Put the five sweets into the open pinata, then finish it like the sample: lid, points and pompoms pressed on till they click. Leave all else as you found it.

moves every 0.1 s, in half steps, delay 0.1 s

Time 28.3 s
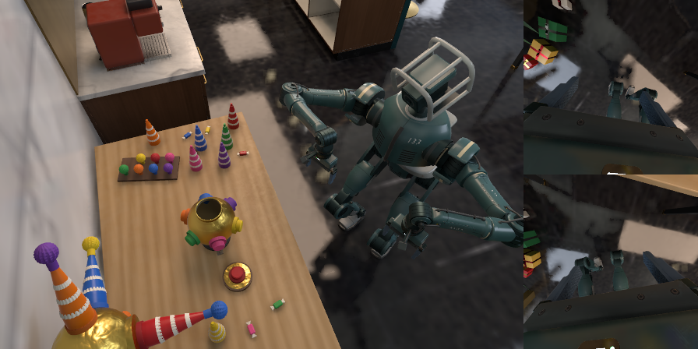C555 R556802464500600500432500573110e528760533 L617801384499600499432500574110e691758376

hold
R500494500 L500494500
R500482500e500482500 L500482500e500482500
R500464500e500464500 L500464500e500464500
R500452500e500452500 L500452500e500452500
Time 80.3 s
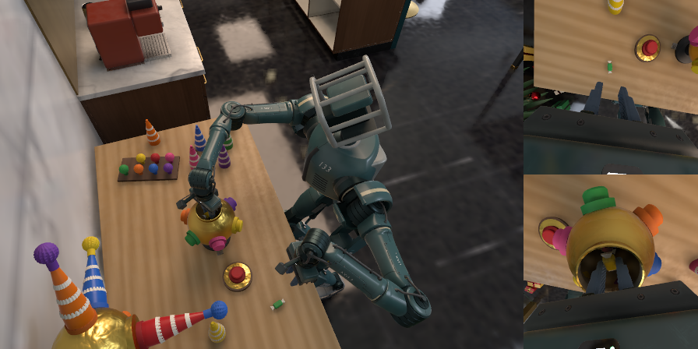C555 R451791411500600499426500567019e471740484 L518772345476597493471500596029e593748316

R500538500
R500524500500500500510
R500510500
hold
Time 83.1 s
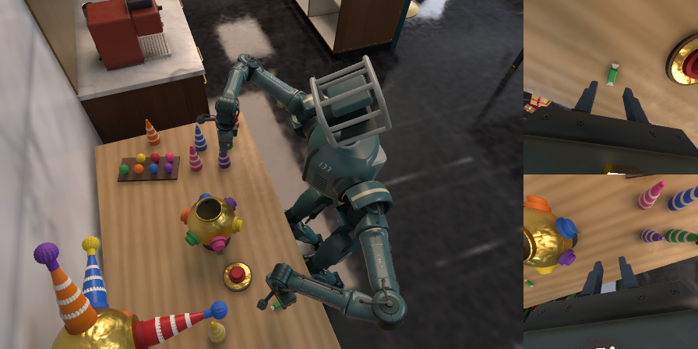C555 R461769470484599495486503599029e484733545 L511818343499600499447500585046e579750315

R520506605492536504500
R520506603492534504500
R518506597492532504500
R515506585494530504500
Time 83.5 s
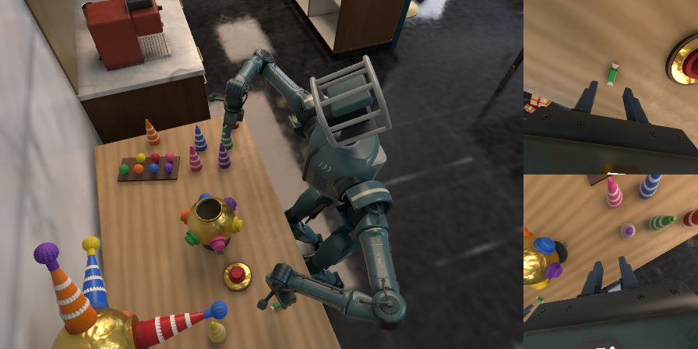C555 R465770492479598493512510599029e500742564 L511818343499600499447500585046e579750315

R511504561496522504500
R508502537498514502500
R503500518
R502500506500502500500
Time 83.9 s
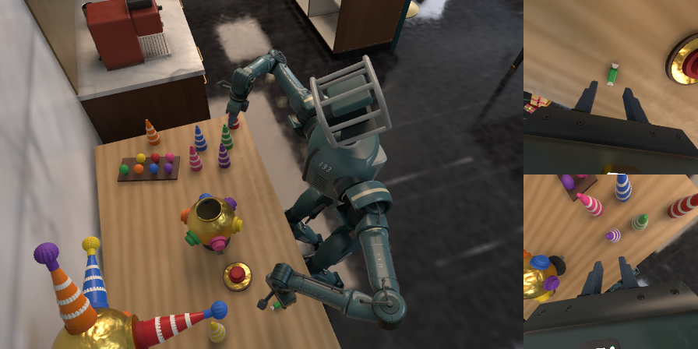C555 R468771505475597493527514595029e512749572 L511818343499600499447500585046e579750315

hold
hold
L498514500502500498500
L494530500
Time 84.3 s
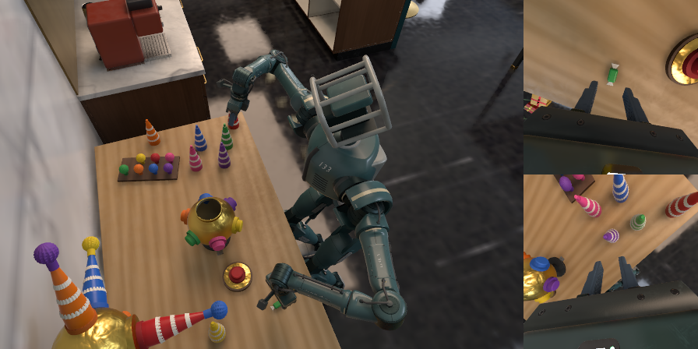C555 R468771507475597493529514595029e513749572 L511818343499600499447500585046e579750315

L492548500
L494558500
L498560498
L500554498e486504501
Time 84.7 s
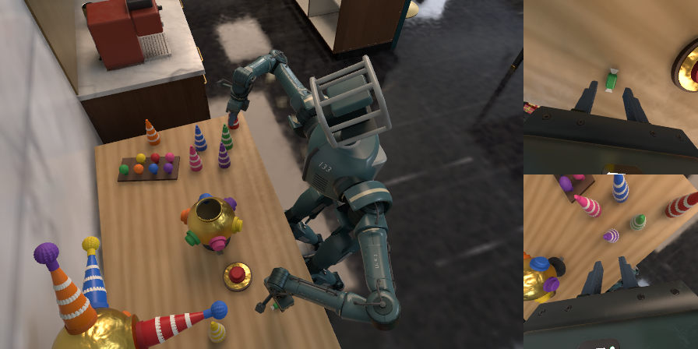C555 R468771507475597493529514595029e513749572 L509827343501600500447500585046e576752315

L500538500
L498522500
hold
L502504500
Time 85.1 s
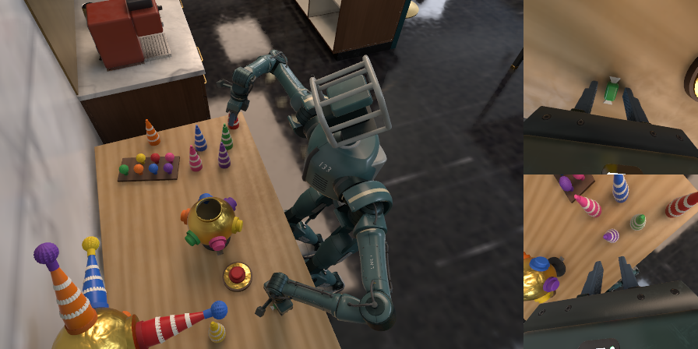C555 R468771507475597493529514595029e513749572 L509835343500600500447500585046e573753315

L500502500500500500470
hold
hold
hold
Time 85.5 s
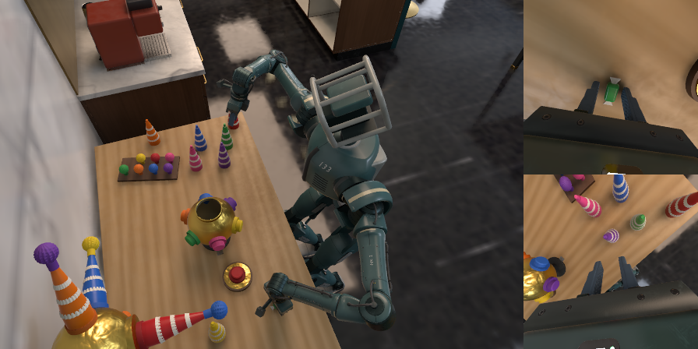C555 R468771507475597493529514595029e513749572 L509836343500600500447500585036e573753315

hold
hold
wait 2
L500486500
L500464502
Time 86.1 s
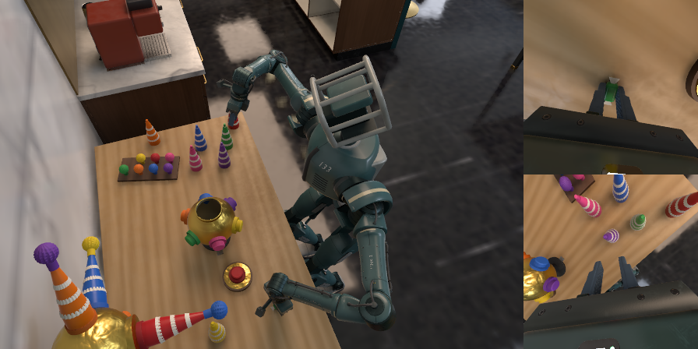C555 R468771507475597493529514595029e513749572 L509836343500600500447500585019e573753315

L496432506500504500500
L489410511500508500500
L479400521500520500500
L470400532500530500500
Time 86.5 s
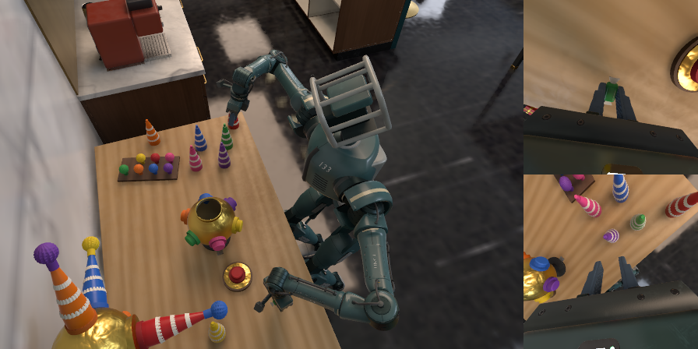C555 R468771507475597493529514595029e513749572 L508824344500600500450500586019e575751315

L464404540500538500500e457460508
L461408546500540500500e449458511
L457412550500542500500e441456517
L453416553502542500500e439456521
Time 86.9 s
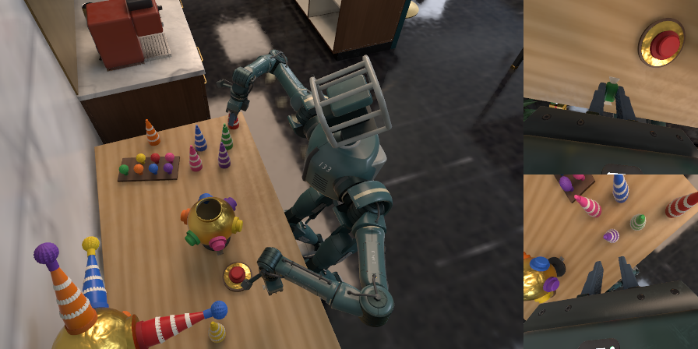C555 R468771507475597493529514595029e513749572 L502803352500600500472500596019e568743316

L451420555502544500500
L449424559500542500500
L444428563500542500500
L442432565500542500500
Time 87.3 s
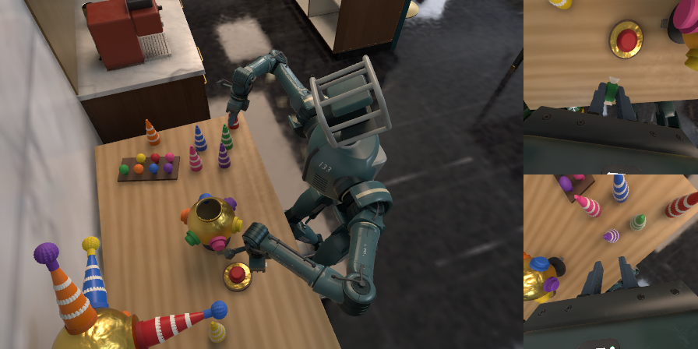C555 R468771507475597493529514595029e513749572 L492786363500600500503500600019e554734322

L440440569500542500500
L438444571500542502500e429464558
L436452574500542502500e430468564
L434456576502542502500e430474570
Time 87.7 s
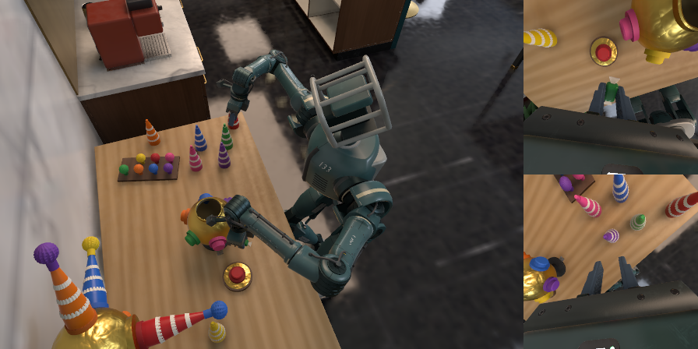C555 R468771507475597493529514595029e513749572 L479773377501600500533500594019e538727332

L431468578502542502500e428484576
L429478580500542502500e429492582
L429494582500542502500e433500586
L431508582500542502500e437510589
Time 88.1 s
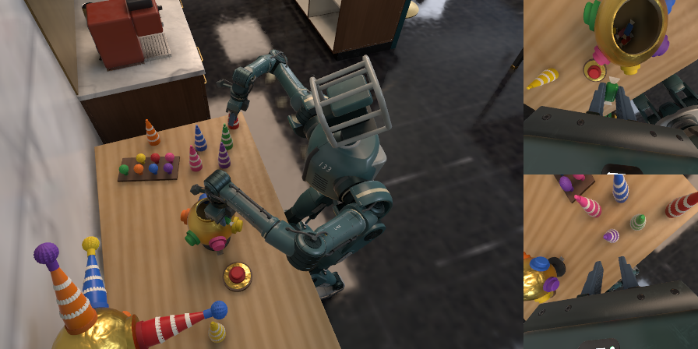C555 R468771507475597493529514595029e513749572 L465766394500600500560500580019e523723348

L438528571500540502500e447520577
L449542557500534502500e458526562
L468542534500524502500e474522537
L485532515500516502500
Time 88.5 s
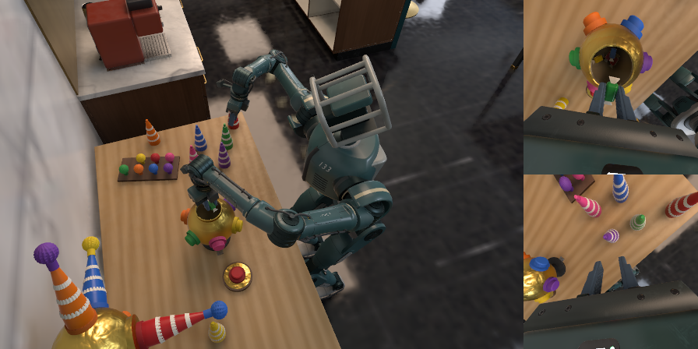C555 R468771507475597493529514595029e513749572 L453770409500600500580499560019e512727364

R500500500 L496518504
hold
L500500500500500500500
hold
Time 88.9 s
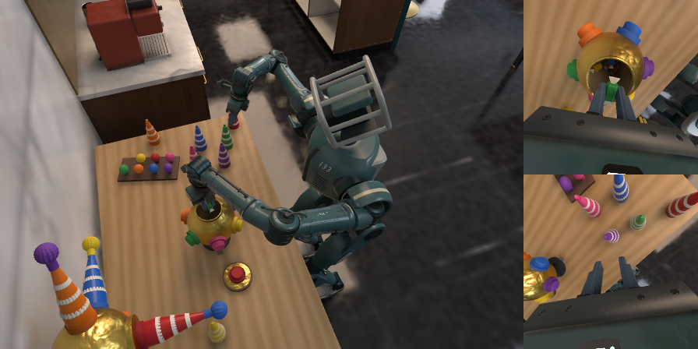C555 R468771507475597493529514595029e513749572 L451775411500600500584500554019e510729366

L500502500
L496518502
L494538504
L494554502
L498560502
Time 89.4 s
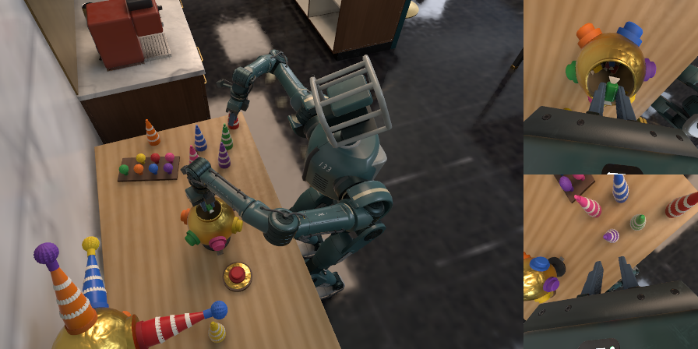C555 R468771507475597493529514595029e513749572 L450777411500600500584500554019e510731366

L500562500
L500562500e496524494
L500560498e496522496
L500552500
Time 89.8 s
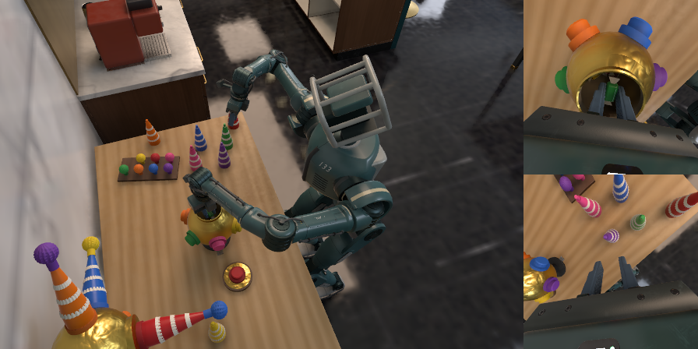C555 R468771507475597493529514595029e513749572 L449791411500600500584500554019e509737365

L502538500
L502522500500500500510
L500510500
hold
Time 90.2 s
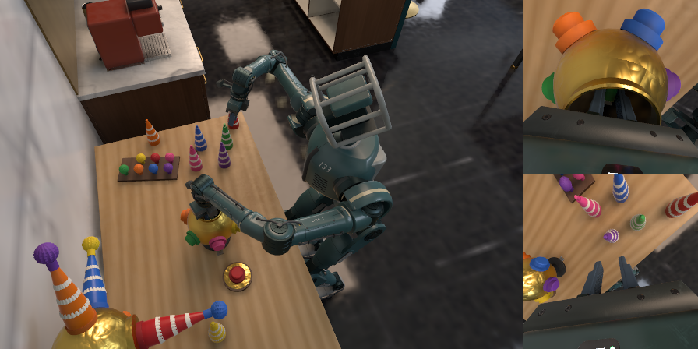C555 R468771507475597493529514595029e513749572 L450799411500600500584500554022e508740364

hold
hold
hold
hold
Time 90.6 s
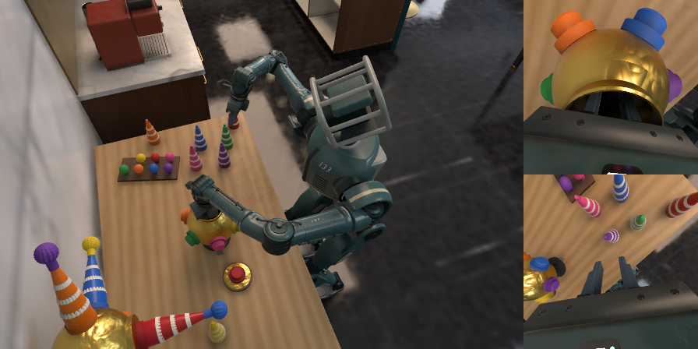C555 R468771507475597493529514595029e513749572 L450800411500600500584500554029e508741364

L500480500
L500458500
L500426500
L500406500e507452510
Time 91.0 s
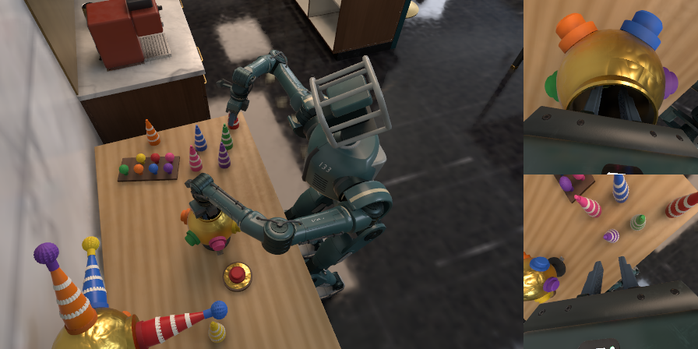C555 R468771507475597493529514595029e513749572 L450796411500600500584500554029e508739364

L500406498e509452511
L502422494502498500539e512462503
L516442473510494503500
L531454446520486505500
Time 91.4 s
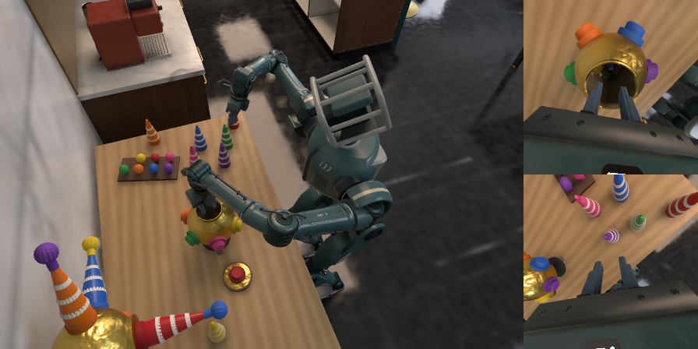C555 R468771507475597493529514595029e513749572 L450778411500600501584500555034e510730366

L547474421526478505500
L555494413528472504500
L557522413522472499500e580526392
L555546417514472497500
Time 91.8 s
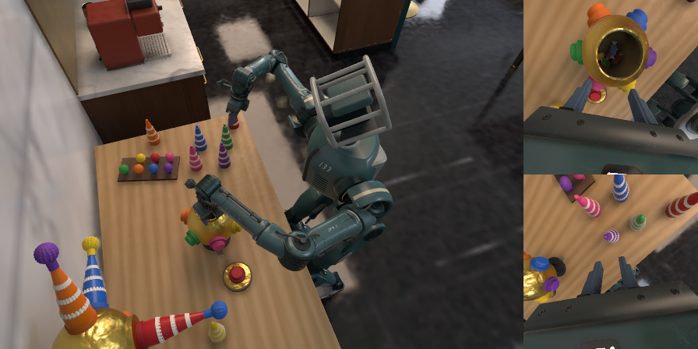C555 R468771507475597493529514595029e513749572 L458772397494599516576494565068e522731345

L548570425502470492500
L540588432491470489500
L534598440479472487500
L527602443473472486500e509514490
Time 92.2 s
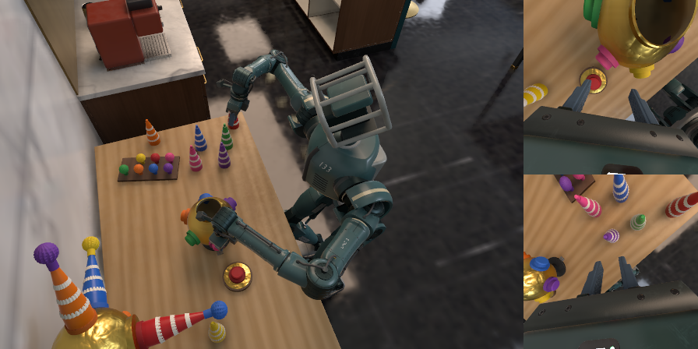C555 R468771507475597493529514595029e513749572 L468785381494598518560489579068e535738331

L521598449475478491500e502518494
L516588459482488495500e502522494
L509568476490496497500
L505544490
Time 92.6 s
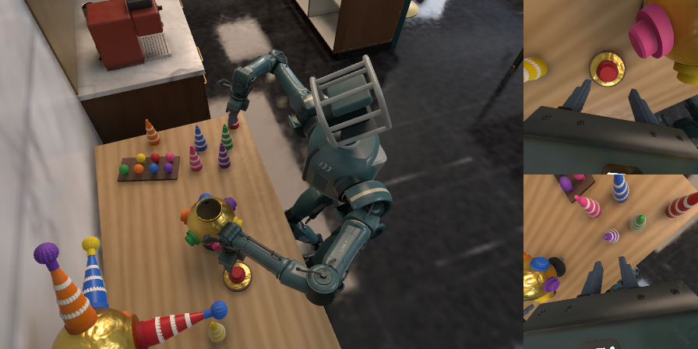C555 R468771507475597493529514595029e513749572 L473805370499600502546499589068e536742329

L500520498500500500500
hold
hold
hold
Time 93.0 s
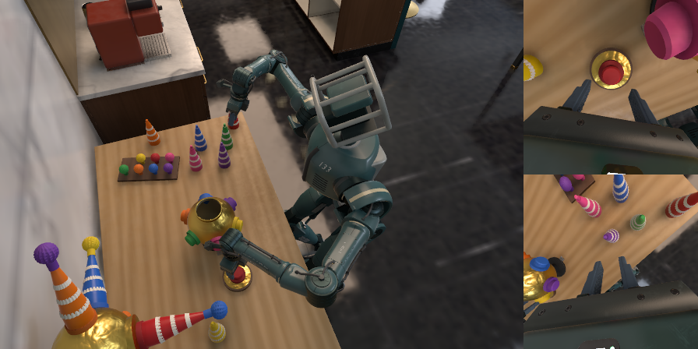C555 R468771507475597493529514595029e513749572 L474811369500600500546500589068e536745329

hold
L498512502
L496528502
L494546502
L494556502
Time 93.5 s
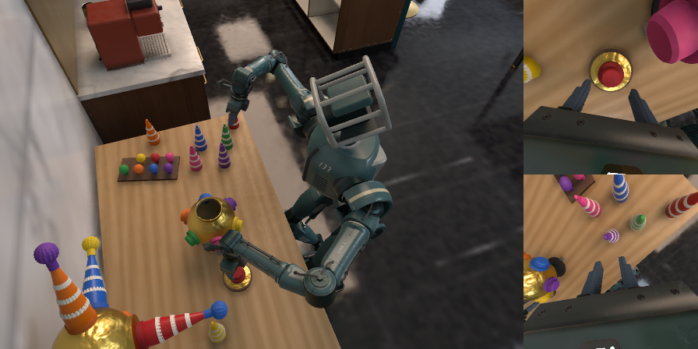C555 R468771507475597493529514595029e513749572 L473815369500600500546500589068e535746329

L498558502
L500550502
L500534500
L500520500
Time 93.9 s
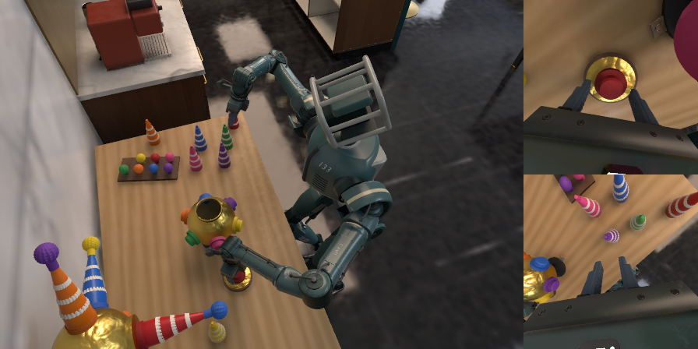C555 R468771507475597493529514595029e513749572 L472826370500600500546500589068e533751330

L500510500
hold
hold
L500500500500500500465
hold
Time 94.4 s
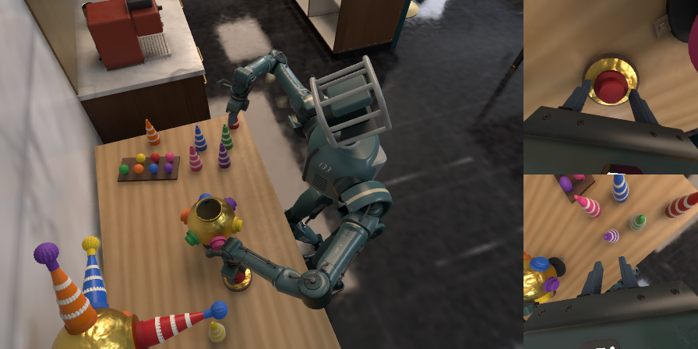C555 R468771507475597493529514595029e513749572 L472828370500600500546500589068e533753330

hold
hold
hold
hold
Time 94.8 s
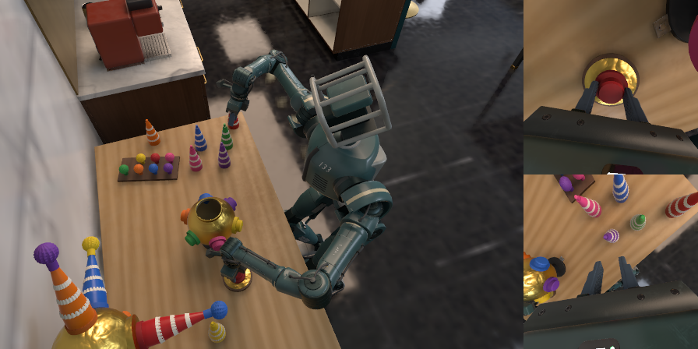C555 R468771507475597493529514595029e513749572 L472828370500600500546500589043e533753330

hold
hold
L500482500
L500462500e504476498
L502440502
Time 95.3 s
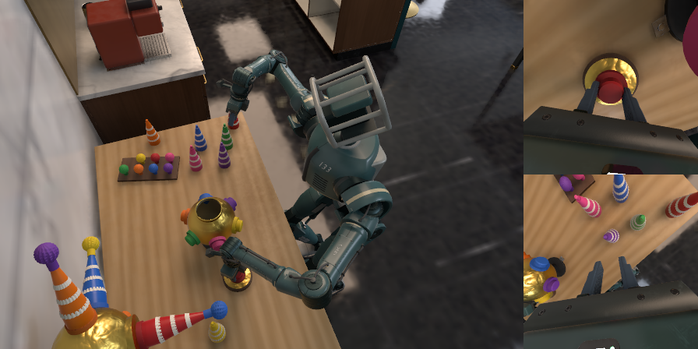C555 R468771507475597493529514595029e513749572 L472825370500600500546500589041e533752330

L510430505498500498500
L529420516488506493500
L547414527479514489500
L554408535471522484500e480436529
